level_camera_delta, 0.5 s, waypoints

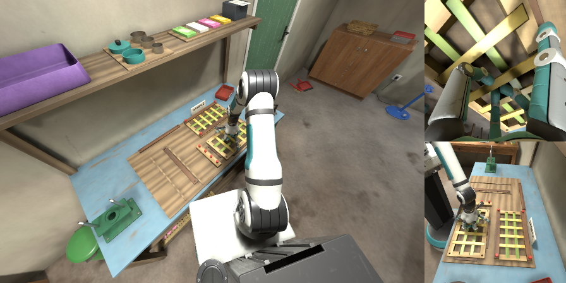R 127 841 630, 1 100 -1, 72 0 69, 17, tips 0 -16 133, 102 -33 138, 10 14 133, -10 14 133, -101 -33 138. Base. Camera 881, 0 82 58, 100 0 0

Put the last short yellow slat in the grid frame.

R499507497500501500496t500501500i501500499m500497499r500498499l499500499 B500500500
